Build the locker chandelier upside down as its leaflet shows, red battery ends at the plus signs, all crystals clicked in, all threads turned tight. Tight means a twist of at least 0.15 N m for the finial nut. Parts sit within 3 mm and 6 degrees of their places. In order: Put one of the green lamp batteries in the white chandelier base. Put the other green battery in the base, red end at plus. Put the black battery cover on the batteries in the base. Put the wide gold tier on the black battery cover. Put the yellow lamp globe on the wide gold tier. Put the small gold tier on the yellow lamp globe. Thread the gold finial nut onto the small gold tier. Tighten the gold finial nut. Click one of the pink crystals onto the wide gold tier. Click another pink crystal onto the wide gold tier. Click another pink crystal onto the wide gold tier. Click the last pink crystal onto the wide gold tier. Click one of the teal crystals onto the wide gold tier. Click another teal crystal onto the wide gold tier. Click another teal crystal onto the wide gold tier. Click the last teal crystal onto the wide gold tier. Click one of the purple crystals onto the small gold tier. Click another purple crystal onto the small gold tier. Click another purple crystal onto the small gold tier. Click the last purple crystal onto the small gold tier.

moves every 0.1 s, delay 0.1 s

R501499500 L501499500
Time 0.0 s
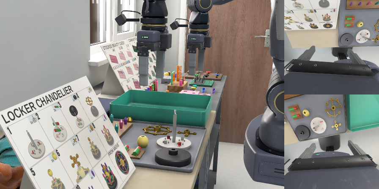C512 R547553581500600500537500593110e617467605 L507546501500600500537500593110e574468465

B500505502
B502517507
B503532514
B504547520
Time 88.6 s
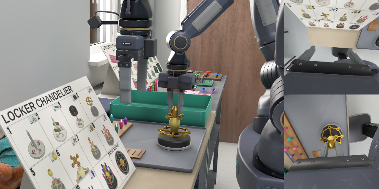C512 R529584563500600500590500457022e584469570 L496546457500600500527500596110e567468428

R502503500500517500500
hold
hold
R502501500500499500500
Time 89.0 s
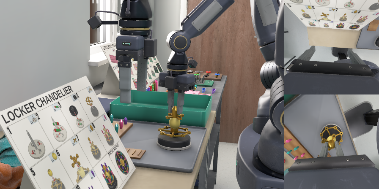C512 R529584563500600500580500440023e584469569 L496546457500600500527500596110e567468428

R502500500500497500510
hold
hold
R501500500
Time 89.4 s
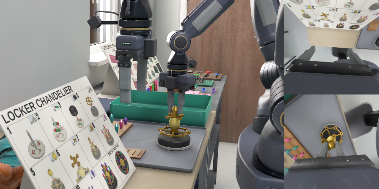C512 R529584563500600500581500442032e584469569 L496546457500600500527500596110e567468428

hold
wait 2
R501492500
R500483500
R497470500
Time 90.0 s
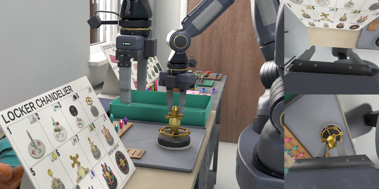C512 R529582563500600500582500442033e585469569 L496546457500600500527500596110e567468428

R490464502
R474479504
R458501507500501500490
R450518508
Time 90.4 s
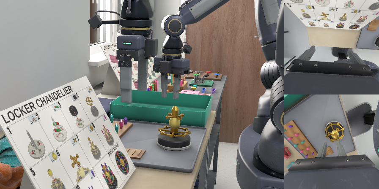C512 R522572564500600500581500442033e588468569 L497546457500600500527500596110e567468428

R450524509500501500500
R452526508500501500500
R452526508
R451526508500501501500
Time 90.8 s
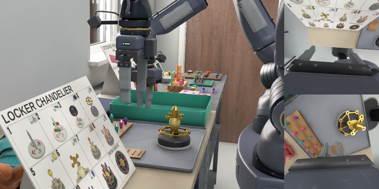C512 R501581567501600500580499441023e567476566 L496546457500600500527500596110e567468428

R451527509
R454526508501501501500
R460526507
R474522504
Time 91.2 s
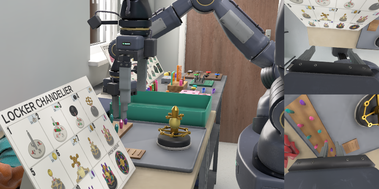C512 R481592569501600500580499440023e549491565 L496546457500600500527500596110e567468428

R489519503
R498510501
hold
R501500500
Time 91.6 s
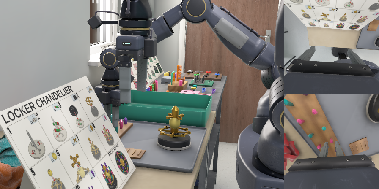C512 R476599570500600500580500440023e543499564 L496546457500600500527500596110e567468428

hold
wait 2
R500506500e498505505
R500512500e495509505
R500517500
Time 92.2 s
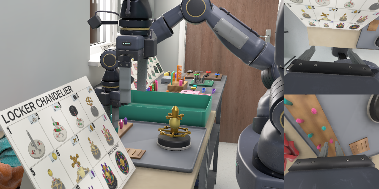C512 R476600570500600500580500440023e543499565 L496546457500600500527500596110e567468428

R501515500
R501510500
hold
hold
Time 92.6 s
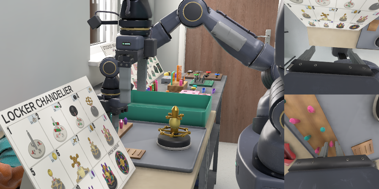C512 R476606570500600500580500440023e541502565 L496546457500600500527500596110e567468428

R501499500499501500477
hold
R501499500500500500500
hold
hold
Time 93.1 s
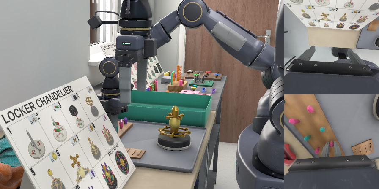C512 R476606570500600500579500439013e541503565 L496546457500600500527500596110e567468428

hold
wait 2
R501492500
R504485500
R515478495
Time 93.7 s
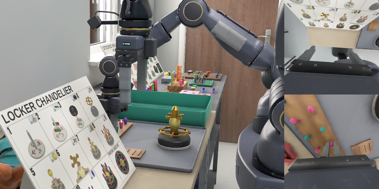C512 R476604570500600500579500439012e541502565 L496546457500600500527500596110e567468428

R528475489
R539474483
R546477481500501500500
R548479481
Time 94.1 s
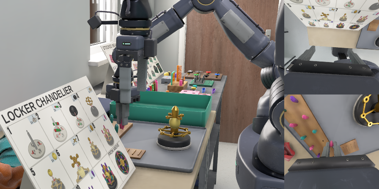C512 R488594565500600500579500439012e550491564 L496546457500600500527500596110e567468428

R549479480
R548479480
R548480480
R549480480
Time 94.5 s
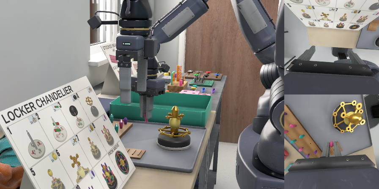C512 R508586557499600500579501439012e565477562 L496546457500600500527500596110e567468428

R547485482
R536505486
R522526492
R509531497
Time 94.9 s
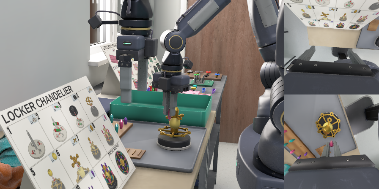C512 R524584551499600500579500439012e579469561 L497546457500600500527500596110e567468428

R503523499
R501510499
hold
hold
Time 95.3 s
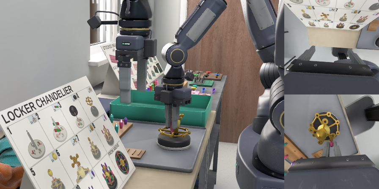C512 R525593551500600500579500439012e573472559 L496546457500600500527500596110e567468428

hold
R501500501
hold
R501501500
R501503500e496502503
R501505500
R501506501
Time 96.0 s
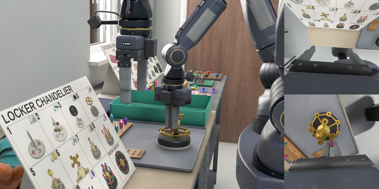C512 R525593551500600500579500439012e572472560 L496546457500600500527500596110e567468428

R501504500
R501502500
hold
hold
